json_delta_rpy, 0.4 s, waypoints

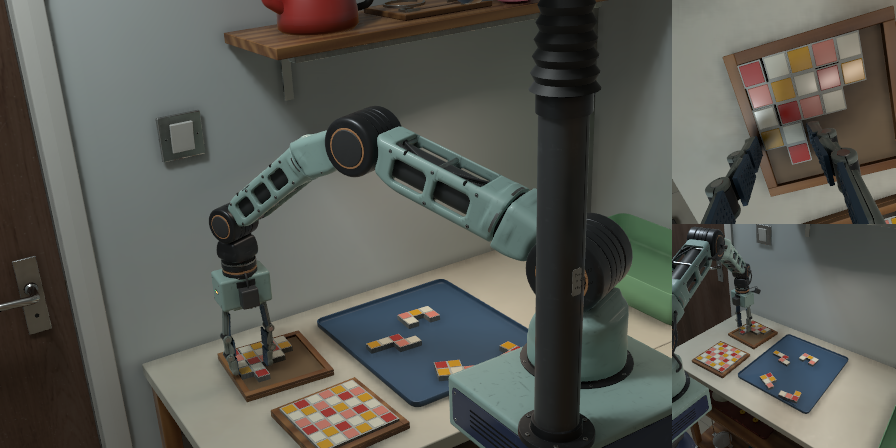R 621 251 44, 0 1 -100, -8 -100 -1, 54. Base. Camera -731 742 882, 82 -42 -38, -48 -87 -8

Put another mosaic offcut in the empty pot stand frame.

{"arm": {"position": {"x": -8.6, "y": -41.6, "z": 22.2}, "rotation": {"roll": -0.1, "pitch": 0.1, "yaw": 0.0}, "grip": 0.62}, "base": {"forward": -0.2, "left": 0.0, "turn_left": 0.0}}
